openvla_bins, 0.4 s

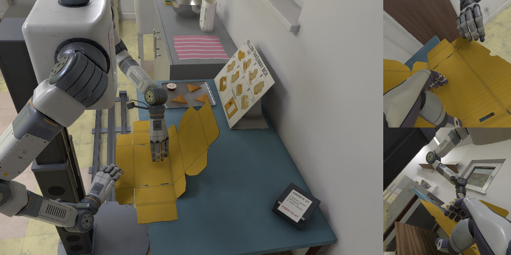R -306 192 1168, 20 0 98, 27 -96 -5, 52, tips 15 13 124, 21 80 125, 4 80 125, -12 81 122, -27 83 109. L -154 92 1277, -8 75 66, -16 -66 73, 86, tips 15 3 124, 21 -97 125, 4 -99 125, -13 -101 121, -28 -98 106. Base. Camera 1761, 8 -74 -67

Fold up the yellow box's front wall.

140 129 138 128 128 128 137 128 128 128 128 128 128 128 128 128 128 128 128 128 128 128 126 139 138 128 128 128 224 128 128 128 128 128 128 128 130 128 128 129 128 129 129 129 128 128 128
